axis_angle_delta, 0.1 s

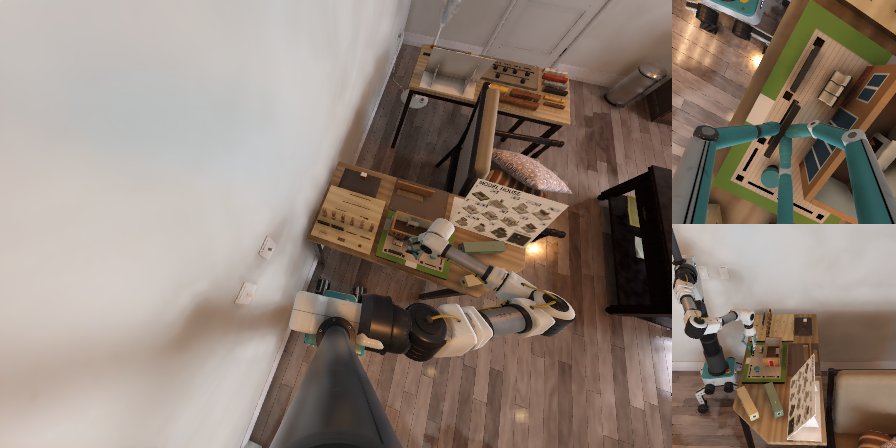R 379 -326 112, -3 2 -100, 99 -14 -3, 3, tips 0 -11 198, 4 5 197, -4 5 197. Base. Camera 29 1 1213, 35 8 -93, 20 -98 -1

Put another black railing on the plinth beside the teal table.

position: -1.6 -6.9 -0.4; rotation: -0.05 1.00 0.00 0.5; gripper: 0.6; thumb: 0.0 1.6 -0.6; index: -1.4 -1.0 -0.7; middle: 1.4 -1.2 -0.7
base: 0.0 0.0 0.0
